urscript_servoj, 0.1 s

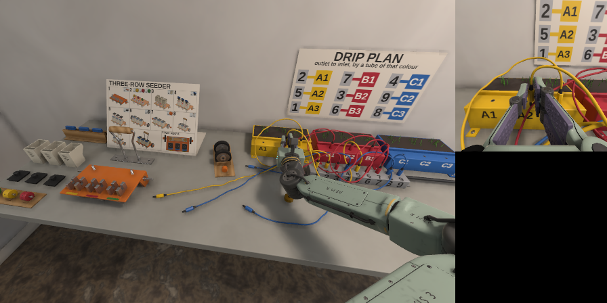R joints 65 100 -114 110 -22 -47 -57, 912 -115 104, 100 1 -5, 1 -100 2, 11. Torso joints 607. Base. Head 9 38. Camera 241 13 549, 78 12 -62, 16 -99 0
servoj([1.1403, 1.7426, -1.9909, 1.9265, -0.3763, -0.8122, -0.9949])
rq_move(231)
set_torso([0.607])
set_base([0.000, 0.000, 0.0000])
set_head([0.1585, 0.6645])

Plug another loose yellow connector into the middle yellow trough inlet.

servoj([1.0939, 1.7463, -1.9862, 1.8867, -0.3443, -0.8124, -1.0036])
rq_move(255)
